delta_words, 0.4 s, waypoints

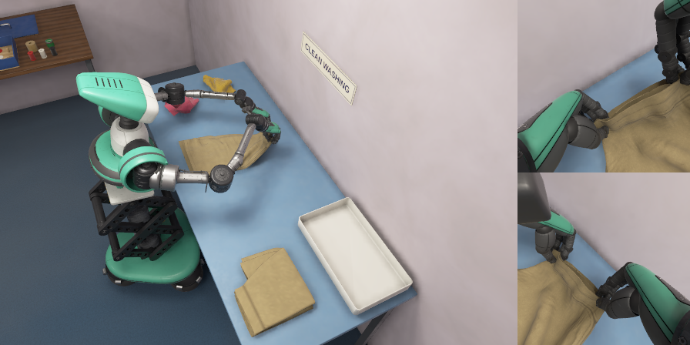R 85 1397 1360, 0 100 0, 82 0 58, 0, tips 14 42 124, 21 54 126, 5 54 126, -13 47 122, -27 49 110. L 57 1460 1488, 8 95 -30, -96 0 -27, 0, tips 11 -43 122, 21 -55 125, 4 -59 127, -13 -54 122, -28 -55 109. Base. Camera 2320, 2 77 63, 100 -2 0

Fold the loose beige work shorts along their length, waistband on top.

R up 1 tipaway 0t505533481i498477489m500489495r500501500l500500500 L right 4 up 2 near 1 tipaway 0 open 18t505512502i499493501m501498498r500493500l500492500 B500500500
